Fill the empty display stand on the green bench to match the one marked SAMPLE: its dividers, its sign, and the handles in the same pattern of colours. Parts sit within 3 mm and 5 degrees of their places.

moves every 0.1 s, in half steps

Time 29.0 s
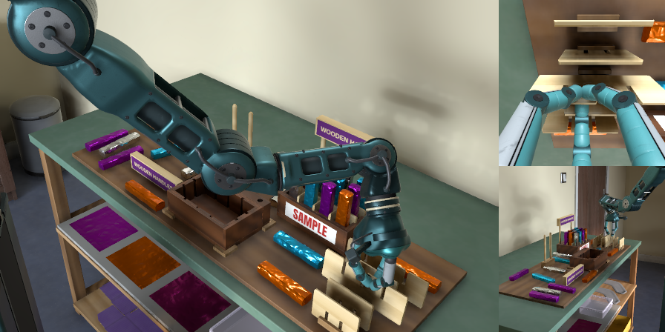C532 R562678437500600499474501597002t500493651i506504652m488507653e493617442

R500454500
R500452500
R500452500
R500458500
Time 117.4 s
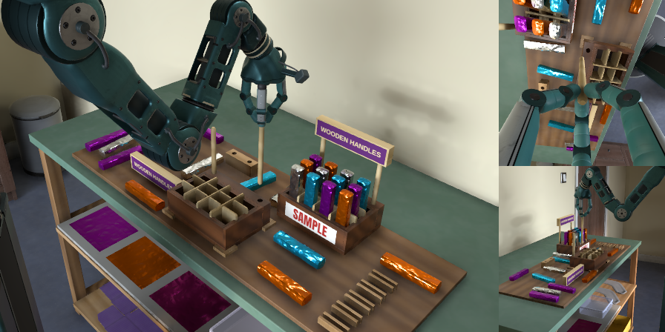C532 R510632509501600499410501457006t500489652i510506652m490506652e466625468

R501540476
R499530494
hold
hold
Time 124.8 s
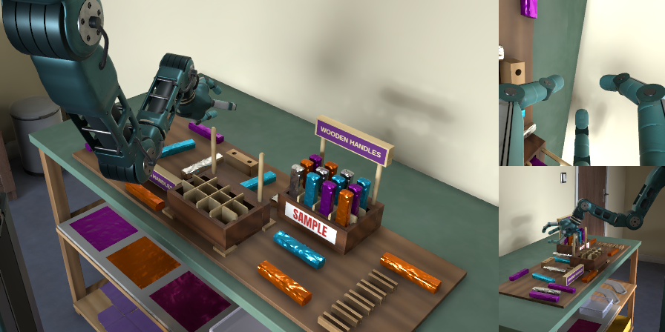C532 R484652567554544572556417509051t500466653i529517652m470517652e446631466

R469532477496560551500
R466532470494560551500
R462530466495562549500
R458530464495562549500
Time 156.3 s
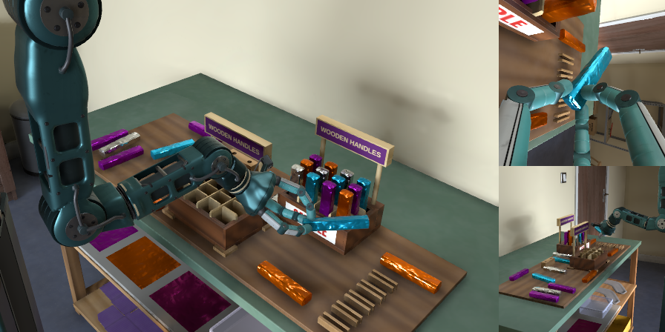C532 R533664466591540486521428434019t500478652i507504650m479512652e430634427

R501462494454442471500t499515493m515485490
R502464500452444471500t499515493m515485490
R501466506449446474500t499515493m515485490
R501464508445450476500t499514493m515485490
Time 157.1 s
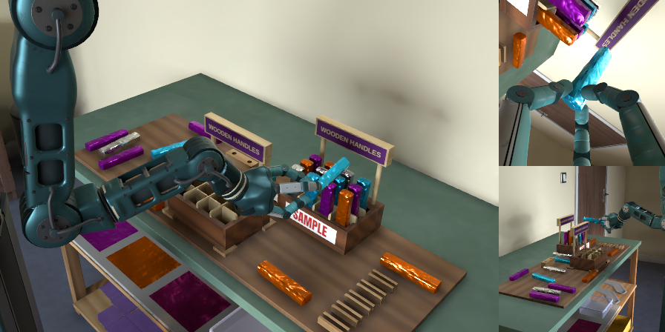C532 R532648470589518541509403524019t500478652i507504650m480512651e422632425

R479454512441454478500t499517492i497499499m518483488
R474454515439456479500t499519491i495498498m519481487
R468460518437458479500t499519491i494497498m520481486
R464468522437460481500t499518491i495497497m519481486
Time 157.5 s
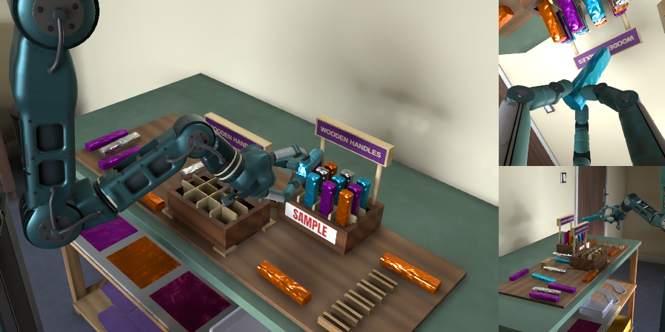C532 R526640474578527556485421559019t500478652i507504650m480512651e423632425

R462476522434464481500t499518491i495498498m519481487
R462482520432468483500t499518491i496498498m518481487
R462484520430472484500t499518491m518481487
R460482521430472484500t499518491m518481487
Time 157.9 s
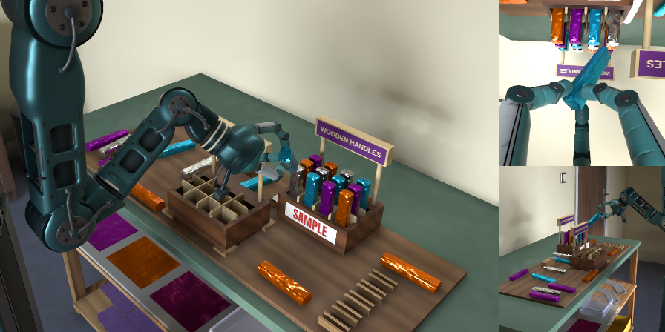C532 R518636478568548555459462583019t500478652i507504650m480512651e427633423

R456480521430474484500t499518491i496498498m518481487
R453480525432470485500t499518491i496498498m518480487
R447484534434464489500t499518491i496498498m518480487
R451498544439456493500t499518491i496498498m518480486
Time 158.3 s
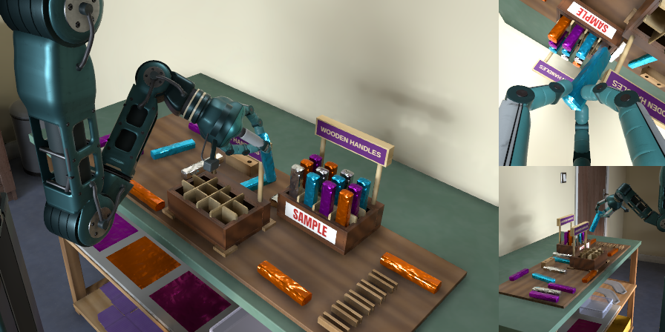C532 R505632485562569539436515575019t500478652i507504650m480512651e434634427

R460514553448446500500t499518491m518480486
R470532556460442506500t499518491m518480487
R480544555473446507500t499518491m518480487
R488552540483460506500t499518491m518480487
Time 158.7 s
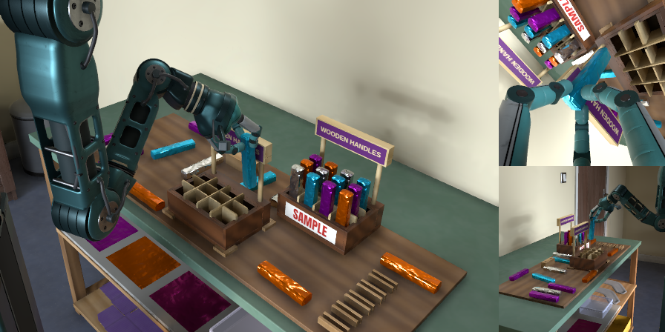C532 R499640496544581539412529538019t500478652i507504650m480512651e435634430

R496554519494480503500t499518491i496498498m518480487
R498544502500494502500t499518491i496498498m518480487
R498520498t499518491i496498498m518480487
Rt499516493i498499499m515483490
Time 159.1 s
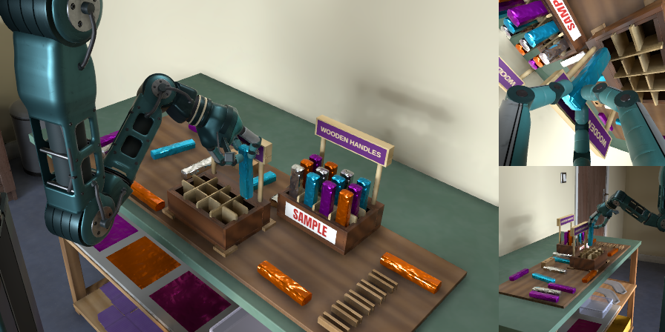C532 R499647497540582540410529532019t500478652i507504650m480512651e434634427

R500500500t499513494i499500499m512486492
Rt499513494m512486492
Rt499514494m515484491
R500502500498500502500t499514494m515484491
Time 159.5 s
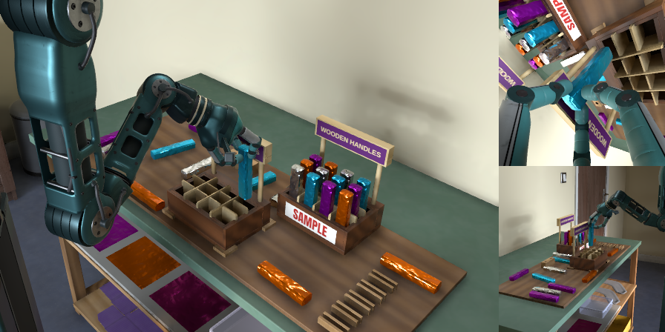C532 R499647497540582540410528533020t500478652i507504650m479512651e434634427

R500504500t499514494m515484491
R502504500498500502500t499515494m515484491
R502506498498500502500t499515494m515484491
R500506498t499515494m515484491
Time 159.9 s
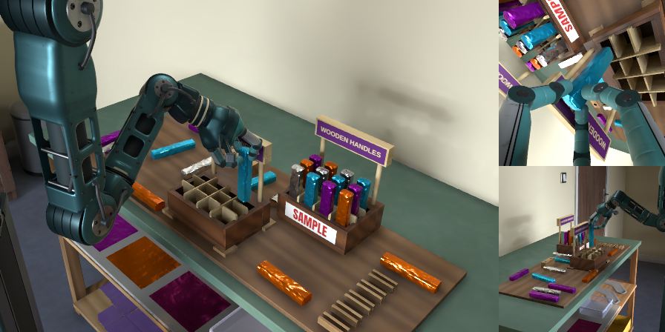C532 R499648497539584539409527532020t500478652i507504650m479512652e434634427

R500508500t499515493m515484490
R500508500t499515493m515484490
R498508500t499515493m515484490
R498508498t499515493m515484490
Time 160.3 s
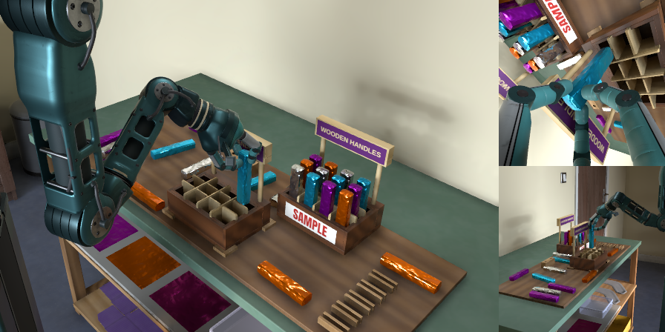C532 R499650497539584539409527532020t500478652i507504650m479512652e434634427

R498508498t499515493m515484491
R498506496t499514493m515484491
R498506498t499514493m515484490
R498508498t499514493m515484490
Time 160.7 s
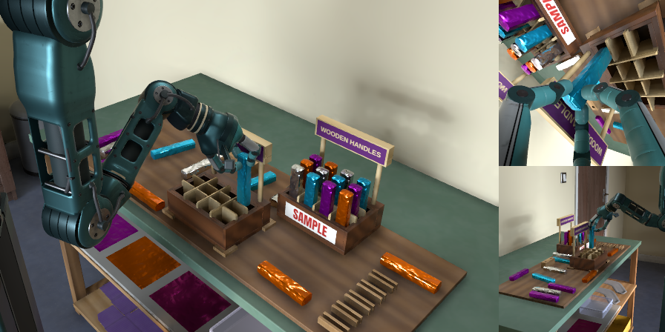C532 R498652497539584539409527532019t500478652i507504650m479512651e433634425

R498508498t499514494m515484491
R500508498t499514494m515484491
R500508498t499514494m515484491
R500508500t499515494m515484491
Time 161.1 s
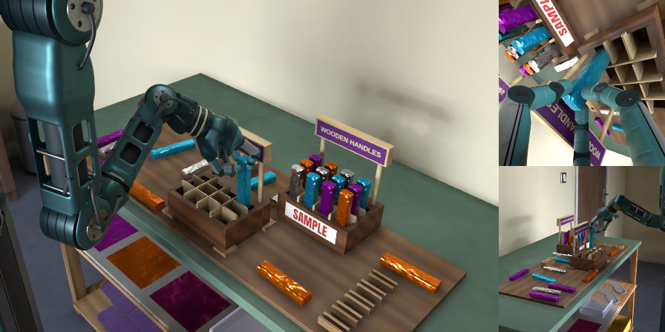C532 R498654497539584539409527532019t500478652i507504650m479512651e433633424

R500506500t499515494m515484491
R500506500t499515493m515484490
R500506500t499515493m515484490
R502506502t499514493m515484491
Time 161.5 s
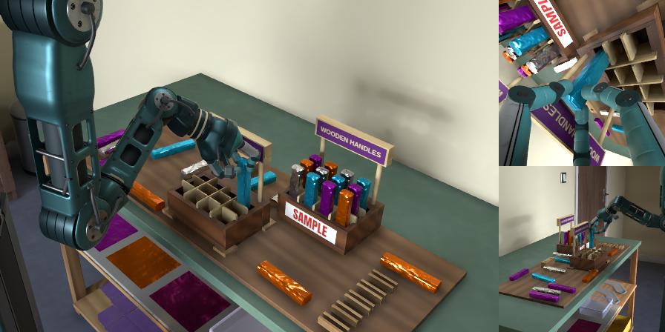C532 R498655497539584539409527532019t500478652i507504650m479512652e433633424

R502504502t499514493m515484491
Rt499514493m515484490
Rt499514493m515484490
Rt499514494m515484491
Rt499514494m515484491
R500504500t499514494m515484491
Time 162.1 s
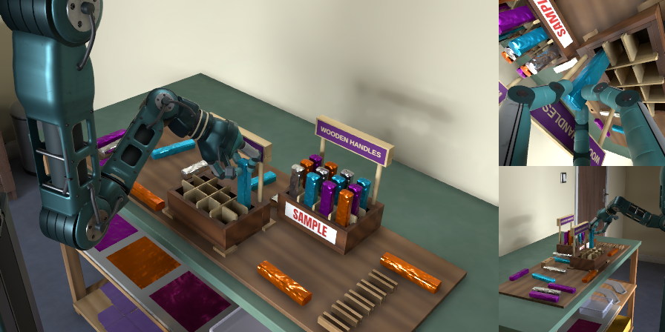C532 R498656497539584539409527532019t500478652i507504650m479512652e433633424

R500514500t499515494m515484491
R502524500t499515494m515484491
R502530500t499515493m515484490
R502532502t499514493m515484490
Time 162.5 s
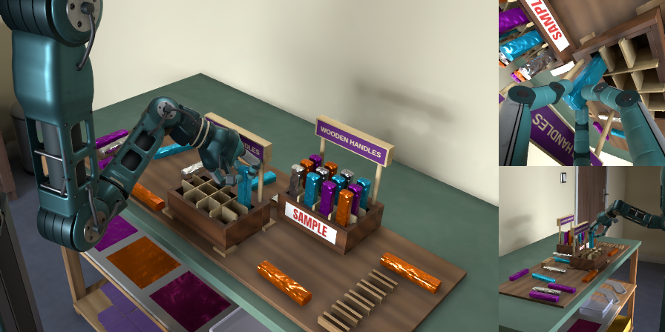C532 R499660497539584539409527532019t500478652i507504650m479512652e432633423

R500532500t499514493m515484490
R500526500t499514493m515484490
R500520500t499514493m515484490
R500514500t499514494m515484491
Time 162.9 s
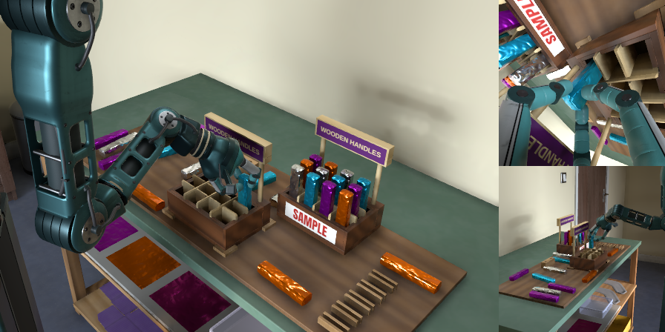C532 R499666497539584539409527532019t500478652i507504650m479512652e432633422

R500510500t499514494m515484491
Rt499514494m515484491
Rt499514493m515484490
R500502500t499514493m515484490
Rt499514494m515484491
Rt499514494m515484491
Rt500507497i499500500m508492496
R500502500t500500499m501500500
Rt500499500i501501500m499500500
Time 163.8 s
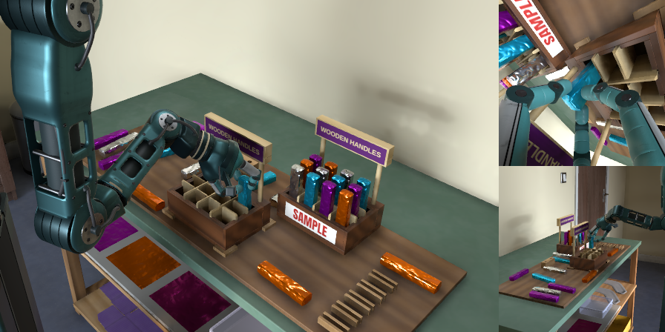C532 R499667497539584539409527532021t500476652i507504650m478513652e431633422

Rt500499500i502501500m499501500
Rt500499500i503502500
hold
hold
hold
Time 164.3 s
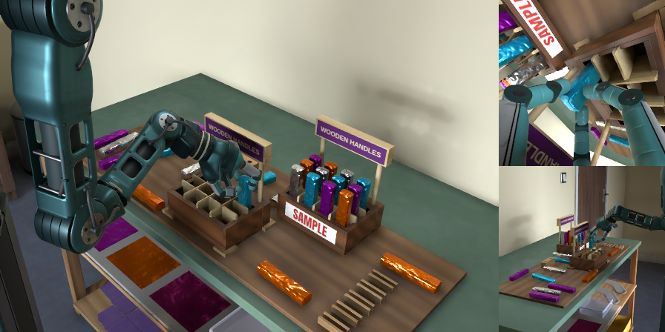C532 R499667497539584539409527532025t500475652i510506650m477513652e431633422

R500498500t500498500i502501501m498501500
Rt500495500i510506502m495503500
R500498500i513508502m495503500
R500498500t500498500i511507501m498501500
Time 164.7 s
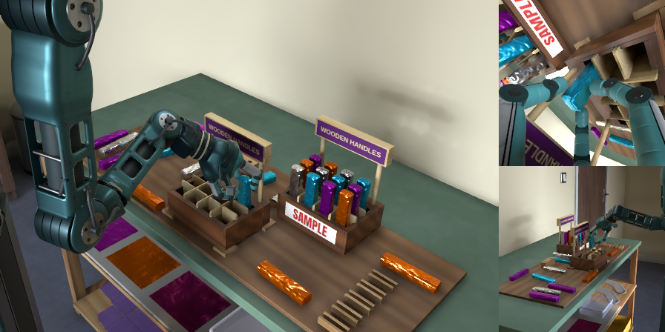C532 R499667497539584539409527532039t500470652i520511652m473516652e431633422

R500496500i507504501m501500500
R500492500m502499501
R500490500
R500490500m501499500
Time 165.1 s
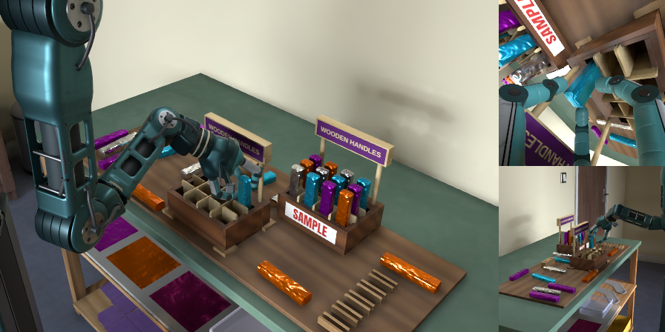C532 R499665497539584539409527532041t500471652i524514652m474515653e432633422

R500490500
R500490500
R500486500
R500482500
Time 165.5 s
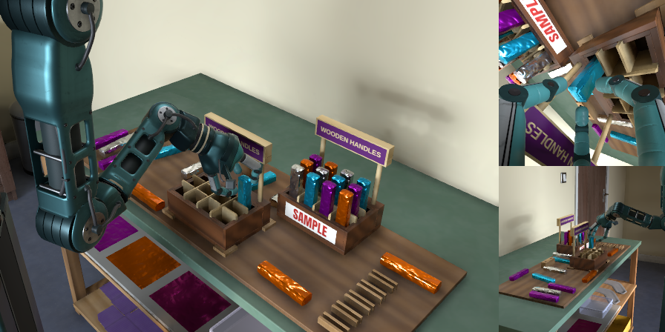C532 R499663497539584539409527532041t500471652i524514652m475514652e432633422

R496474496
R493468493
R495478494
R498492498
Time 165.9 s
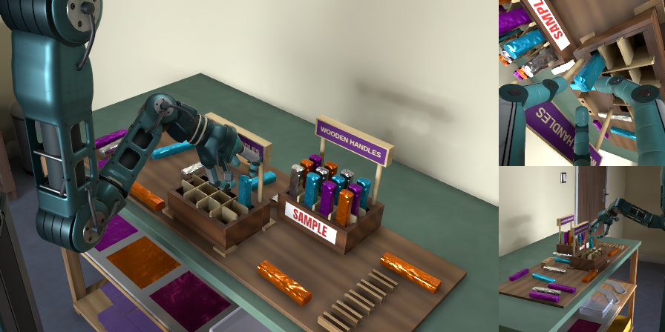C532 R498658496539584539409527532041t500471652i524514652m475514652e432633423

hold
hold
R491500507513504507500
R478500517528508515500
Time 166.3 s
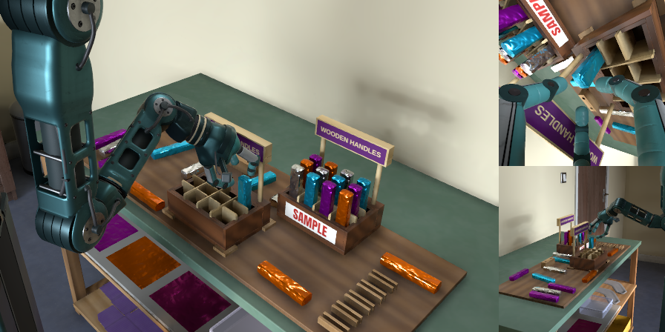C532 R496658498537582543409522536041t500471652i524514652m475514652e432633422

R466498522539514522500
R459498529547518527500
R453500533552522534500
R452504536555526540500
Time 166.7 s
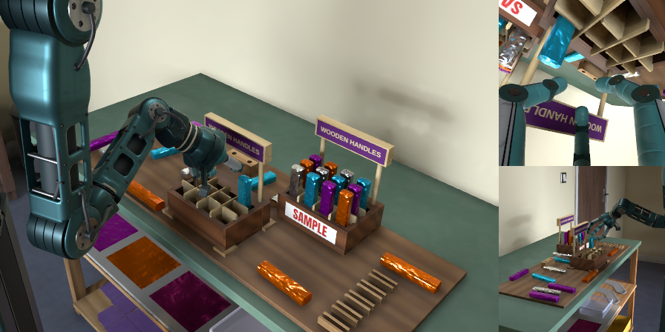C532 R487657505528569566415487551041t500471652i524514652m475514652e430632418

R452506536555530544500
R454508535552532549500
R456508535548532551500
R459508533546534553500
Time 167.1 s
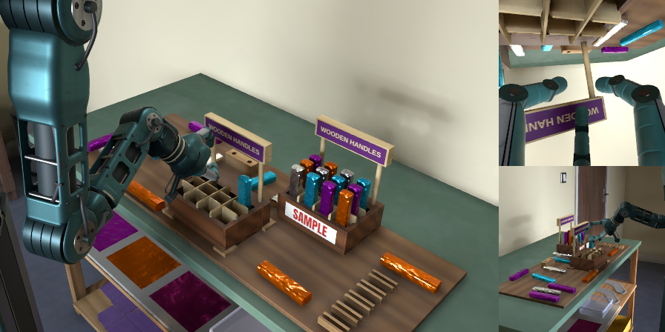C532 R477658513526550583442439554041t500471652i524514652m475514652e430632414

R463508532540536556500
R465508532536538556500
R470506534531540559500
R471508531525540562500
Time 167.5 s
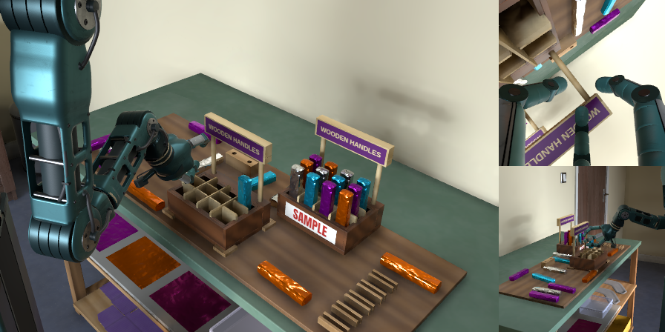C532 R470660520533539586490411545041t500471652i524514652m475514652e431632415

R473506531519542562500
R475508529517544561500
R477512529515544559500
R479518530515546559500
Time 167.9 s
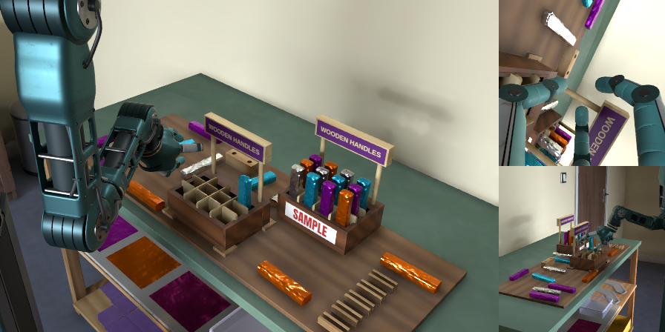C532 R464662526542546579543414527041t500471652i524514652m475514652e434633422

R484528540513550559500
R487538550508552557500
R488548558506552556500
R489554564504552552500
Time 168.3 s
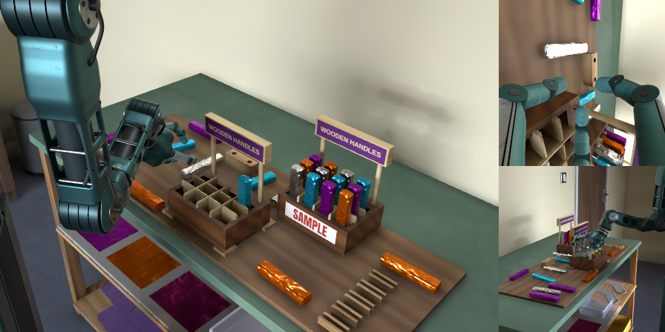C532 R462670536548558566577436500041t500471652i524514652m475514652e436634433

R491552563503550546500
R492548557504546540500
R491542547505538530500
R492532537506528519500
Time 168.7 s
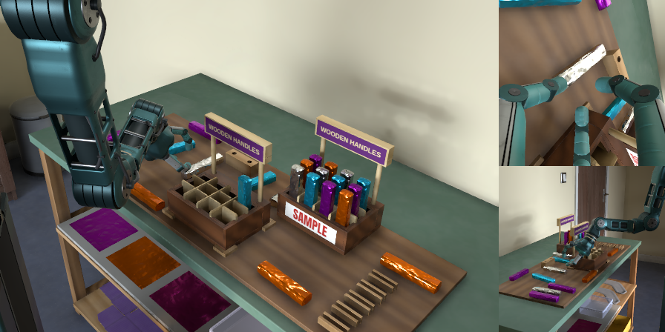C532 R460682549550571550587462467041t500471652i524514652m475514652e438632448

R496518521503516510500
hold
hold
hold
